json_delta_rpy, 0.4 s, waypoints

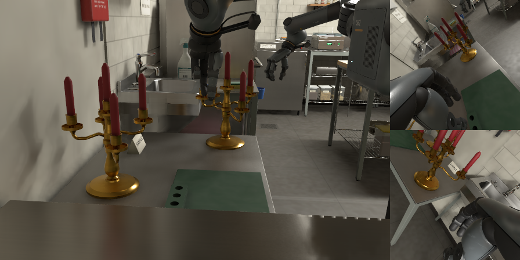R 265 -649 1025, 0 -1 -100, 91 42 -1, 29, tips 17 24 123, 26 70 124, 6 70 124, -13 40 67. L 540 237 1125, -1 -1 -100, -15 99 -1, 31, tips 17 -23 123, 26 -70 125, 6 -70 125, -13 -40 66. Base. Camera 510 1035 1280, 8 -95 -30, -100 -8 1

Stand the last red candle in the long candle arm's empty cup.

{"right": {"position": {"x": 0.1, "y": 0.2, "z": 0.1}, "grip": 0.31, "thumb": {"thumb_x": 0.1, "thumb_y": 0.3, "thumb_z": 0.0}, "index": {"index_x": -0.6, "index_y": -0.8, "index_z": 0.0}, "middle": {"middle_x": 0.0, "middle_y": -0.7, "middle_z": 0.0}, "ring": {"ring_x": 0.0, "ring_y": -0.1, "ring_z": -0.1}}, "left": {"position": {"x": 6.0, "y": 25.5, "z": -31.7}, "rotation": {"roll": 0.6, "pitch": 0.1, "yaw": -2.9}, "thumb": {"thumb_x": 0.1, "thumb_y": 0.1, "thumb_z": 0.0}, "index": {"index_x": 0.2, "index_y": 0.8, "index_z": 0.0}, "middle": {"middle_x": 0.0, "middle_y": 0.6, "middle_z": 0.0}, "ring": {"ring_x": 0.0, "ring_y": 0.0, "ring_z": 0.1}}}
